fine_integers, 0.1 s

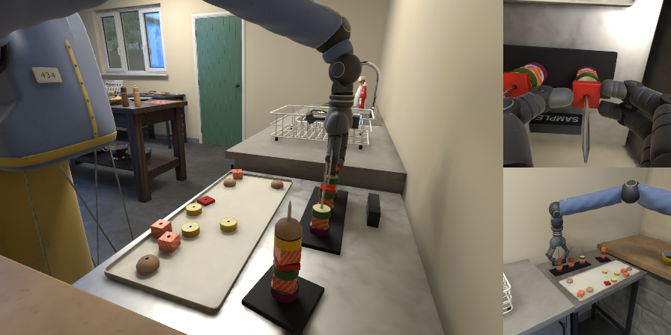R 965 56 88, 0 0 -100, 13 99 0, 31, tips 0 -29 158, 15 25 160, -15 25 160. Camera 917 -664 340, -24 91 -34, 97 25 1
96548,5584,8842,-1988,-31346,55,3131,0,-2854,15835,1517,2525,15959,-1517,2529,15972

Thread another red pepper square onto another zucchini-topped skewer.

96576,5673,7706,-1977,-31364,36,1661,0,-2538,15720,1517,2284,15870,-1517,2241,15884
